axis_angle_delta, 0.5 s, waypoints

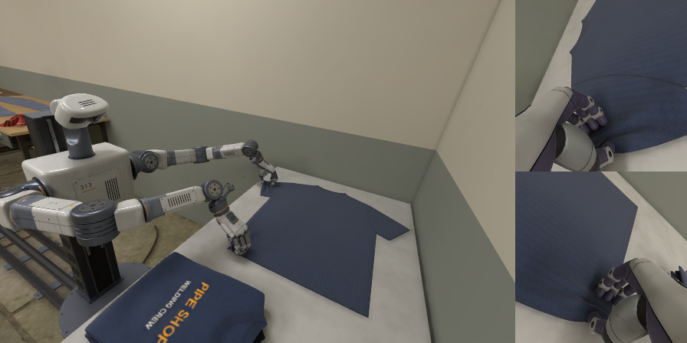R 627 165 15, 1 0 -100, 100 4 1, 24, tips 16 33 121, 21 70 125, 4 74 124, -12 73 122, -28 75 109. L 495 651 15, 0 0 -100, -83 -56 0, 26, tips 16 -32 122, 21 -71 125, 4 -74 124, -12 -73 122, -27 -75 109. Base. Camera 972 -380 615, -42 80 -42, 86 50 8

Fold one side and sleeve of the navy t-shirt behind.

right position: 0.0 0.1 -0.5; rotation: -0.23 0.97 0.00 0.5; gripper: 1.6; thumb: 0.0 0.1 0.1; index: 0.0 -0.7 -0.1; middle: 0.0 -0.7 0.0; ring: 0.0 -1.0 0.0; little: 0.0 -1.0 0.0
left position: 0.0 0.0 -0.5; rotation: -0.44 0.90 -0.01 0.4; gripper: 1.4; thumb: 0.0 -0.3 0.1; index: 0.0 0.7 0.0; middle: 0.0 0.7 0.0; ring: 0.0 0.9 0.0; little: 0.0 1.0 0.0
base: 0.0 0.0 0.0
